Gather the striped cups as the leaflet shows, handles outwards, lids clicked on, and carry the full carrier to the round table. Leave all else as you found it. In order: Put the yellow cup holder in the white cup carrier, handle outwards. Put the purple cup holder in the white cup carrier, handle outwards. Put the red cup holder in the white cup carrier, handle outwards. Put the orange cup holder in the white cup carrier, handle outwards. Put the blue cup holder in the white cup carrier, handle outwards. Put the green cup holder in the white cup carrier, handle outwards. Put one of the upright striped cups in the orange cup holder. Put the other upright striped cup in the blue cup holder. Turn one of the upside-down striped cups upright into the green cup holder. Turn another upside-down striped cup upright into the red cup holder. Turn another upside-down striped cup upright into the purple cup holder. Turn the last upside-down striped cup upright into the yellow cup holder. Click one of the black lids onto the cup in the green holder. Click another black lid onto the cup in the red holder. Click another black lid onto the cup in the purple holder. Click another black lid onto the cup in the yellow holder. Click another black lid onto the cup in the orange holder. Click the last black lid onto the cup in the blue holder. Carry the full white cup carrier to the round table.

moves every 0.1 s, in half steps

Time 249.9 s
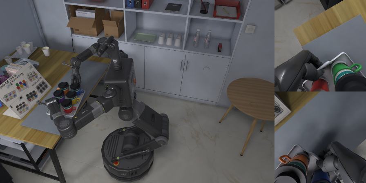C541 R361811625481563425498576565000t516542624i521553625m504550624r488551621l473553609e431747694 L350811543503564577520424562000t516459623i521449625m505451622r488453621l472448609e400753459

B482478434
B480477429
B479475425
B478473422
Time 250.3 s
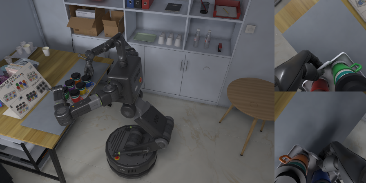C541 R385811655467563430511576564000t516542624i521553625m503550624r488551621l473553609e467747709 L357811577518564575532424557000t516459623i521449625m505451622r488453621l472449609e389753485

B476472417
B476472417
B475471413
B475471412
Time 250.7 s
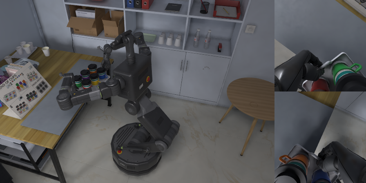C541 R420811685451563440526576559000t516542624i521553625m503550624r488551621l473553609e513747717 L375811616536564568545424548000t516459623i521449625m505451622r488453621l472449609e384753518

B475471411
L498496495502496501500 B475471411
Rt503535480m501495497r500497499l501497499 Li499520490r500503498l502505498 B475471413
B475471414
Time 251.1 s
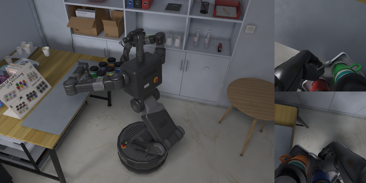C541 R458811704439563453539576552000t516542624i521553625m503550624r488551621l473553609e562747713 L399811647550564558555424536000t516459623i520449625m505451622r488453621l472449609e386753553

L497494497 B476472417
B477473418
B478474421
B478475424
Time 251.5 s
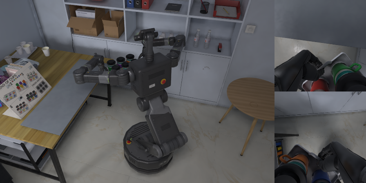C541 R508811714428563471551576540000t515542624i521554625m504550624r488551621l472552609e605747699 L435811675564564543562424520000t516459623i520449625m505452622r488453621l472449609e397753584

B479476428
B481477433
B484479439
B485481445
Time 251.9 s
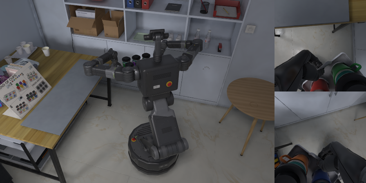C541 R546810713424563485558576529000t515542624i521554625m504550624r488551621l472552609e637747679 L467811689571564530565425507000t516459623i520449625m505452622r488453621l472449609e411753608

B486483450
Ri499479489m501495498r501496499l501497499 B488485457
B491488465
Lt503468482i499520490r500502499 B493491472
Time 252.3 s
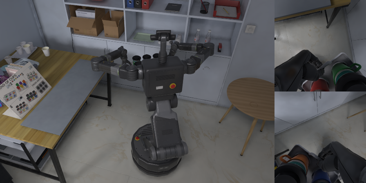C541 R570811709423563495561576521000t515542624i520554625m504550624r488550622l472552609e656747663 L488811695574564521566425499000t516459623i520449625m505452622r488454621l472449609e422753621

B494493479
B496495486
Li498519491r501501500
B501499496
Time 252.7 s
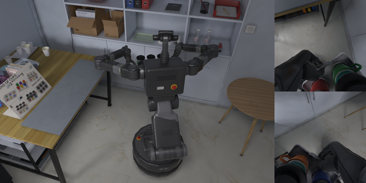C541 R578811706423563499562576519000t515542624i520553625m505550624r488550622l472552609e662747657 L495811696575564517565424496000t516459623i521449625m505452622r487453621l472449609e427753626

B503498492
B505495483
B508492476
B511490469
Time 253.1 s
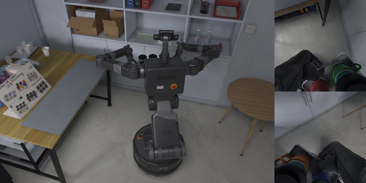C541 R584811707423564502563576516000t515542624i520554625m505550624r488550622l472552609e666747654 L501811700576564514565424493000t516459623i521448625m505452622r488453621l472449609e430753633

B513488461
B515486454
B517484447
B519482441
